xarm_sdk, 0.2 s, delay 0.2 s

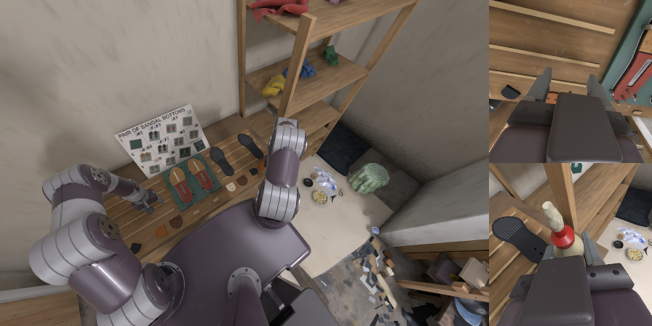R 344 -486 71, 60 -64 -48, -73 -69 1, 43. L 450 221 74, 0 0 -100, 1 -100 0, 70. Base. Camera -6 -22 910, 42 -29 -86, -56 -83 1
right.set_servo_cartesian([343.8, -486.3, 71.3, 179.3, -61.3, -46.2])
right.set_gripper_position(393)
left.set_servo_cartesian([449.6, 220.7, 73.7, -179.9, 0.0, 0.4])
left.set_gripper_position(633)
base.move(0.0, 0.0, 0.0)

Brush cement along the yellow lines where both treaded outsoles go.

right.set_servo_cartesian([343.8, -486.2, 64.7, 179.6, -61.1, -46.1])
right.set_gripper_position(308)
base.move(-0.2, 0.1, 0.0)
